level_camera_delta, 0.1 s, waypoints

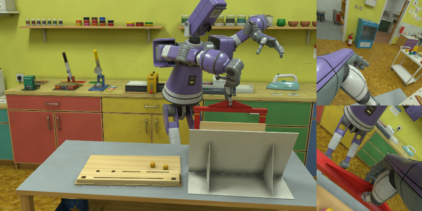R 364 429 1611, 11 99 1, 5 -1 100, 18, tips 15 30 125, 24 63 125, 7 63 125, -10 40 64. L 586 191 1731, -18 65 -73, -97 0 24, 96, tips 15 12 123, 21 -106 124, 4 -106 125, -13 -107 122. Base. Camera 704, 0 27 96, 100 0 0

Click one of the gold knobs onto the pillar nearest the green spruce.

R500480500500500500501t500499500i500502500m500502500r500500501 L500500500500500500500 B501500500
